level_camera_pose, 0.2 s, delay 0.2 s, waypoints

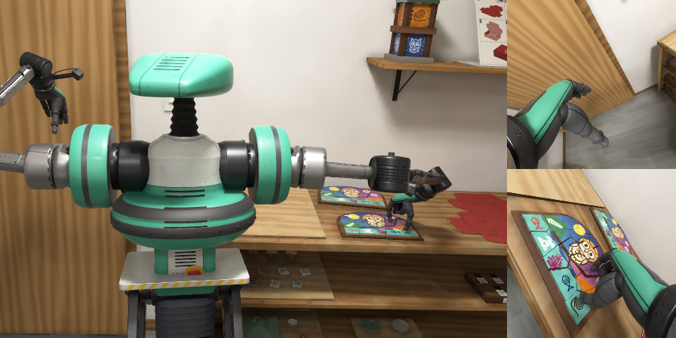R 526 646 1342, 1 100 3, -54 -2 84, 34, tips 15 13 124, 15 80 125, 6 44 65, -10 42 58, -22 41 52. L -580 353 1312, 0 100 1, 16 1 -99, 96, tips 15 12 123, 21 -106 124, 4 -106 125, -13 -107 122, -28 -104 102. Base. Camera 681, 2 33 94, 100 -5 0
R631661586501600503446498584034t500500500i500500500m500500500r500500500l500500500 L355588578500600501516501401096t500500500i500500500m500500500r500500500l500500500 B500500500

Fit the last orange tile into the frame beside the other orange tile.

R631658586501600503446498584036t500499501m500500509r500499507l501498505 L355588578500600500516500401096
